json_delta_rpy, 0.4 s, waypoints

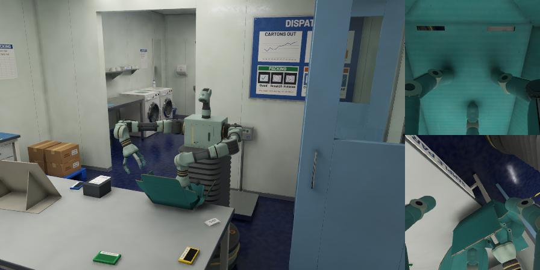R 503 -273 945, 4 47 -88, -38 82 43, 102, tips 0 -62 147, 50 29 147, -50 29 147. L 559 44 818, 0 0 -100, 85 53 0, 57, tips 0 36 147, 32 -18 147, -32 -18 146. Base. Camera 1994 648 1619, -91 -31 -26, -33 94 1

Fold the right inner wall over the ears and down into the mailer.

{"right": {"position": {"x": 3.1, "y": 8.6, "z": -58.7}, "rotation": {"roll": 5.1, "pitch": 1.2, "yaw": -4.9}, "grip": 0.50, "thumb": {"thumb_x": 0.0, "thumb_y": 13.5, "thumb_z": 0.0}, "index": {"index_x": -16.1, "index_y": -9.7, "index_z": 0.0}, "middle": {"middle_x": 16.2, "middle_y": -9.4, "middle_z": 0.0}}, "left": {"position": {"x": -1.6, "y": 1.4, "z": -10.7}, "rotation": {"roll": 0.4, "pitch": -0.1, "yaw": -0.1}, "grip": 0.45, "thumb": {"thumb_x": 0.0, "thumb_y": -0.2, "thumb_z": 0.3}, "index": {"index_x": 4.0, "index_y": -2.0, "index_z": 2.0}, "middle": {"middle_x": -3.8, "middle_y": -3.9, "middle_z": 1.3}}, "base": {"forward": -0.1, "left": 0.0, "turn_left": 0.0}}
